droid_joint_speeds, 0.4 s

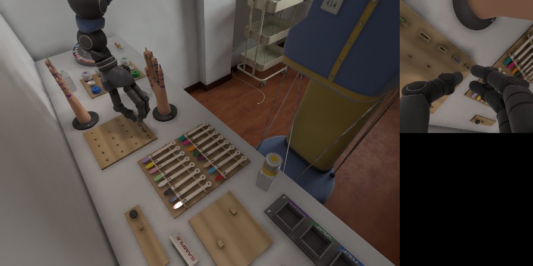R joints 110 45 -123 97 -56 29 11, 783 -243 871, -11 36 -93, -68 65 33, 11, tips 0 -17 177, 15 16 178, -15 16 178. Torso joints 614. Base. Camera 853 332 1365, -32 -58 -75, -85 53 -5

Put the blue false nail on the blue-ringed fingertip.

[-0.08, -0.03, -0.04, -0.04, 0.08, -0.02, -0.15, 0.93, 0.000, 0.000, 0.000, 0.000, 0.000, 0.000, 0.000, 0.000, 0.000, 0.001, 0.000, 0.000, 0.000]
